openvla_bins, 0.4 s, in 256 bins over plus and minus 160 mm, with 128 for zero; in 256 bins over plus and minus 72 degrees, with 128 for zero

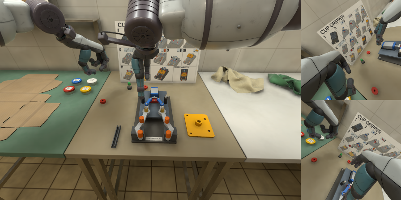R -28 -62 526, 1 81 59, 3 -59 81, 119, tips 22 -13 152, 34 129 153, 9 129 155. L -232 -121 612, 0 80 60, -52 51 -69, 8, tips 24 -38 133, 26 -78 136, 8 -54 93. Base. Camera 392, 0 -80 -60

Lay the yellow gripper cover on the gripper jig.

132 128 126 128 125 126 241 128 136 130 128 123 129 129 124 128 128 128 128 128 128 128 16 128 128 128 128 128 128 128 128 128 128 128 128
